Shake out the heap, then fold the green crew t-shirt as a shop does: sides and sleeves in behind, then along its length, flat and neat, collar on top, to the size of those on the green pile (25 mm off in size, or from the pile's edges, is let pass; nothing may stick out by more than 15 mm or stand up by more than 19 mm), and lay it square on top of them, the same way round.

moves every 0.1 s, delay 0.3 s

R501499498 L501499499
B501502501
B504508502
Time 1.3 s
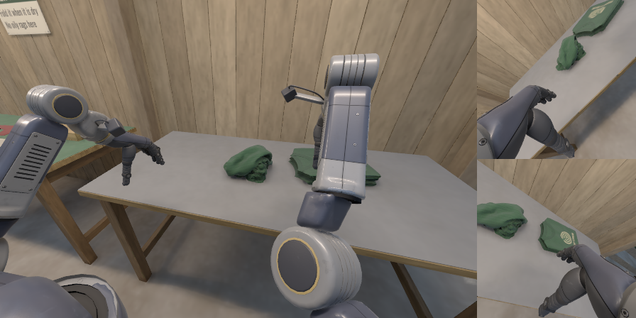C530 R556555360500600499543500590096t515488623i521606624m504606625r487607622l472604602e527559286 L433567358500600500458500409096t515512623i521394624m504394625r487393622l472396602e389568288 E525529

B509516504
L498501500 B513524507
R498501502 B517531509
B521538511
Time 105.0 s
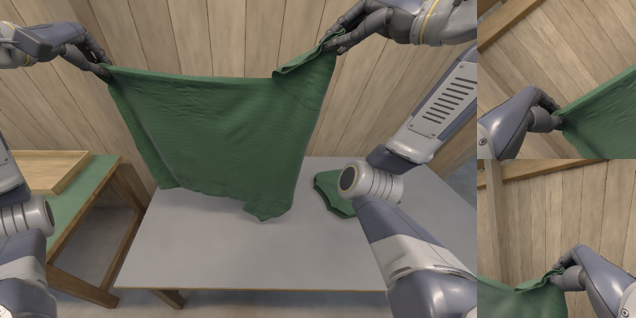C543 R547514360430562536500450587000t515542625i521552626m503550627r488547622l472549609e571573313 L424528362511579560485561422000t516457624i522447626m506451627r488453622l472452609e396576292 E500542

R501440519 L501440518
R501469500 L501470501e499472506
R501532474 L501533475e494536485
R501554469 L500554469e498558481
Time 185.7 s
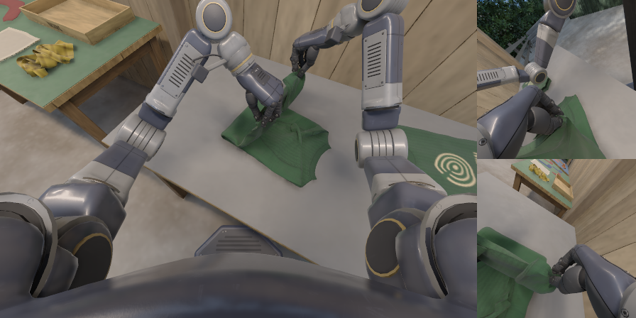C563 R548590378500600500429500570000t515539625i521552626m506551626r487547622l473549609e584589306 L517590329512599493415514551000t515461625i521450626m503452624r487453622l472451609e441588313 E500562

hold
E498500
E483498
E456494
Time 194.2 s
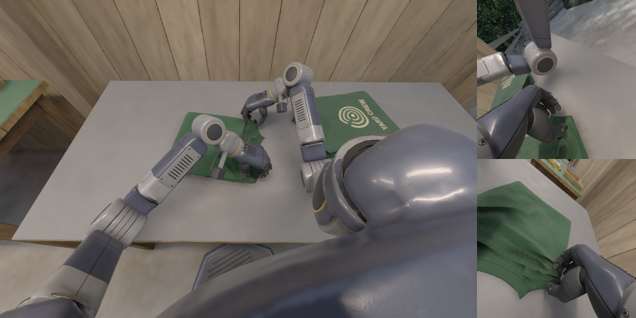C559 R516629377500600500403500524029t515525625i521568625m504569625r488569622l473571609e559615309 L514630319507600500400507504028t515475624i521432625m504431626r487431622l472429609e432604273 E472558

R498472500 L498472502
R497477500 L498477502
R496484500 L496484502
R494490500 L493489503500500501500
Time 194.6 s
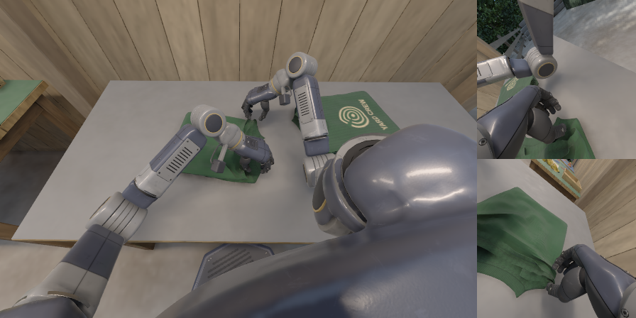C559 R517621377500600500403500525029t515525625i521568625m504569625r488569622l473571609e561612313 L514621320507600500400507504028t515475624i521432625m504431626r487431622l472429609e433600277 E472558

R490492500500501500500 L488492503
R486493500 L485494503500501501500
R482494500 L481494503500501501500e489494501
R480495500 L477494504
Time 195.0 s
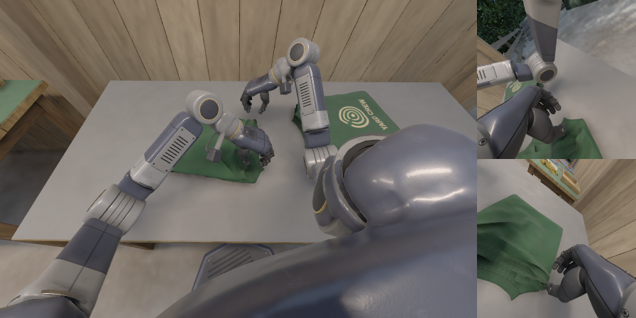C559 R515614378500600500403500524029t515525625i521568625m504569625r488569622l473571609e560608317 L513614322506600500400506504028t515475624i521432625m504431626r487431622l472429609e432597280 E472558

R477495501501501500500 L474495504500500501500
R475495501 L472495503500501502500
R473496500500501500500 L470495503
R472496501 L469496504
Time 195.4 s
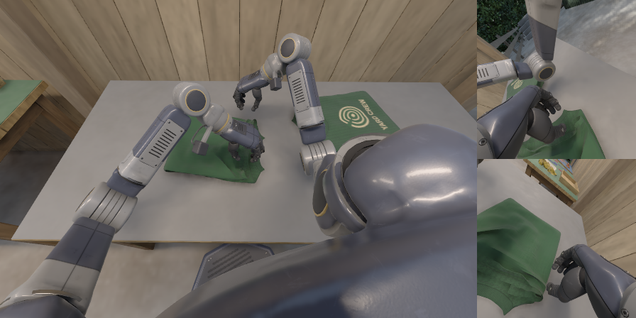C559 R508611378500600500403500525029t515525625i521568625m504569625r488569622l473571609e558607320 L505611324505600500400505505028t515475624i521432625m504431626r487431622l472429609e428595280 E472558

R471496501 L468497504500500501500
R471497500 L467497504500501502500
R471497500500501500500 L468497504
R472497501 L469497504500500501500
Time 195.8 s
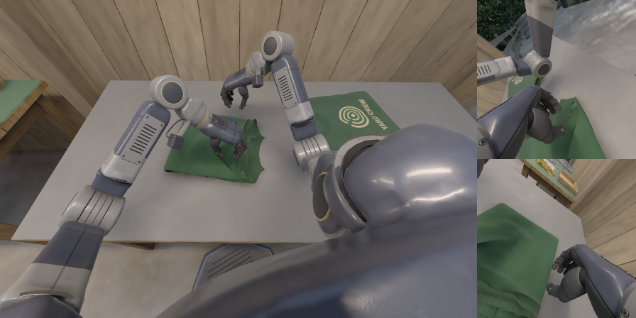C559 R496609380500600500404500527029t515525625i521568625m504569625r488569622l473571609e553605324 L492610326503600500400503506028t515475624i521432625m504431626r487431622l472429609e422594278 E472558

R473498501 L469498504500500501500
R474499501 L471499504500501502500
R475499501 L473500504
R476499501e490493505 L474500504e489493497
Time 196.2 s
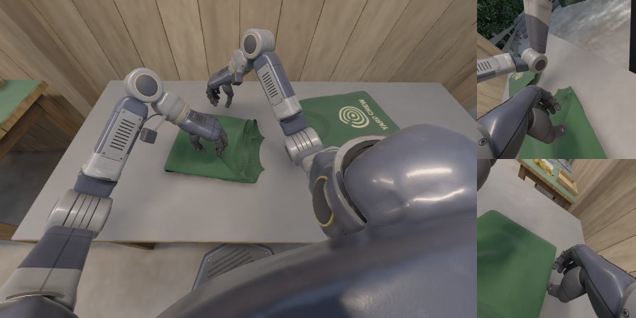C559 R484609380501600500404501528029t515525625i521568625m504569625r488569622l473571609e547602327 L478609328502600500400502507028t515475624i521432625m504431626r487431622l472429609e417593276 E472558

R476501500e490493505 L474500504500501500500
R476502501 L475502503
R477502502 L475503503
R477503501 L474503504
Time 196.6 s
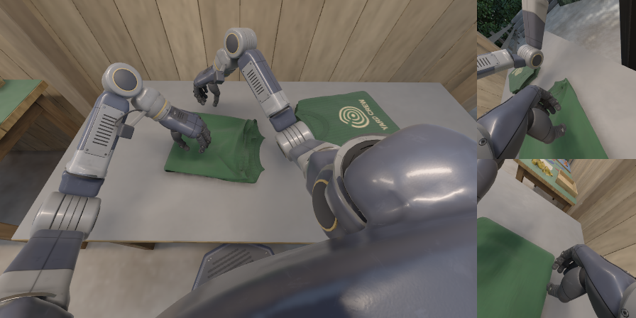C559 R473609381501600500404501528029t515525625i521568625m504569625r488569622l473571609e541599329 L465609331500600500400500508028t515475624i521432625m504431626r487431622l472429609e412591274 E472558

R476503501 L474504504500501500500
R476504502 L475504504
R476505502 L475505504
R476506502 L474506504
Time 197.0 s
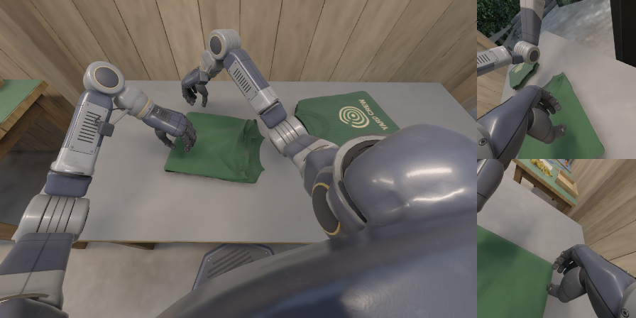C559 R462610382501600500404501528029t515525625i521568625m504569625r488569622l473571609e536596331 L454610333500600500400500508028t515475624i521432625m504431626r487431622l472429609e409590272 E472558

R478505501 L476506504500501500500
R481505501 L480505503
R485503501 L485504502
R490503500 L489503501
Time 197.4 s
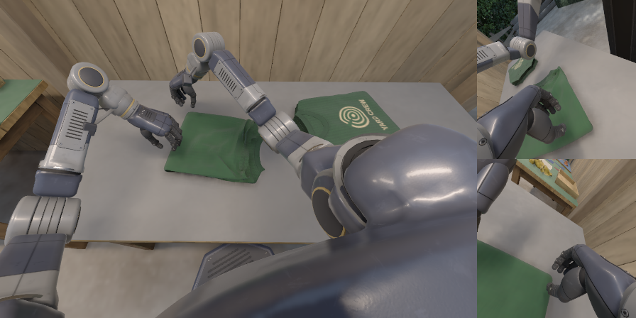C559 R451612384501600500404501528029t515525625i521568625m504569625r488569622l473571609e529593332 L442612335500600499400501509028t515475624i521432625m504431626r487431622l472429609e406588271 E472558

R495501499 L494501500
hold
hold
hold
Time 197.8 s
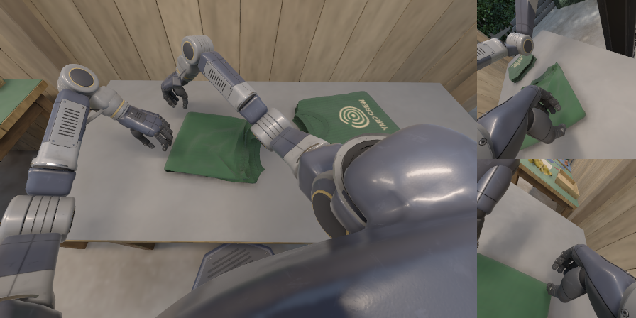C559 R444615385501600500404501528029t515525625i521568625m504569625r488569622l473571609e524591332 L435615337501600499401501510028t515475624i521432625m504431626r487431622l472429609e405586271 E472558

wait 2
R501499499 L501499500
hold
L501499499
hold
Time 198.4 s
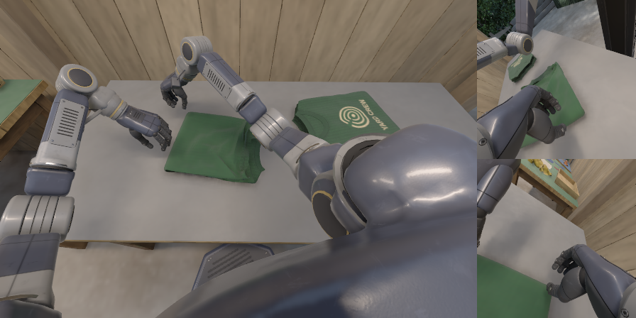C559 R444615385500600500404500528029t515525625i521568625m504569625r488569622l473571609e524591332 L435615337500600499401501510028t515475624i521432625m504431626r487431622l472429609e405586271 E472558

hold
R501504499t500497500i500504500m500504500r500504500l500504500 L502504499500501500500t500504500i500496500m500496500r500496500l500496500
R501509498500500499500 L503510500
R502515498500499498500 L505515501500502498500
R502519497499498498500 L505519501500502497500
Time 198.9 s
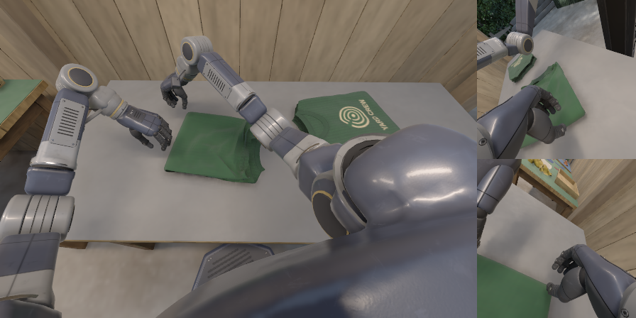C559 R444615385500600500404500528029t515525625i521568625m504569625r488569622l473571609e524591332 L435615337501600499401501510028t515475624i521432625m504431626r487431622l472429609e405586272 E472558

R503521497499498498500t500499500 L506521501500502497500
R503521497500498497500 L506521501500502498500
R502521497500498497500 L506521501500502498500e504502500
R502520497499498498500 L506520501500502497500
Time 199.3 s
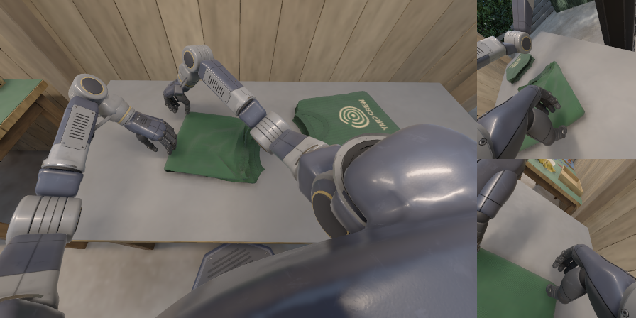C559 R445622384503600499403503526036t515522625i521572625m504573625r488573622l473574609e524593331 L437622338503600499401504513036t515479624i521428626m504427626r487427622l472425609e407588272 E472558

R502516497499498498500 L505516500
R502511498 L504511500500501499500
R501505498 L502505499
L501501499
